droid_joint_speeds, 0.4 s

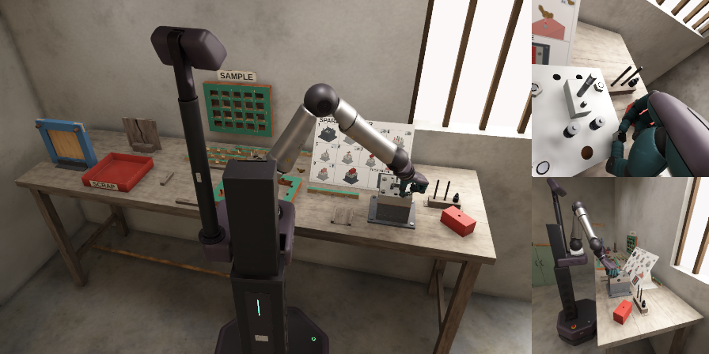R joints 74 34 -3 98 48 19 -63, 248 -528 138, 0 0 -100, 57 -82 0, 6, tips 18 30 106, 18 58 108, 6 45 64, -10 42 57, -21 41 52. Torso joints 693. Base. Camera -972 -184 1055, 81 13 -57, 12 -99 -5

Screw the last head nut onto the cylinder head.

[-0.51, -0.01, -0.51, 0.08, -0.06, -0.18, 0.72, 0.97, -0.003, -0.002, 0.001, 0.000, 0.000, 0.000, 0.000, 0.000, 0.000, 0.000, 0.000, 0.000, 0.000, 0.000, 0.000, 0.000, 0.000, 0.000, 0.000]
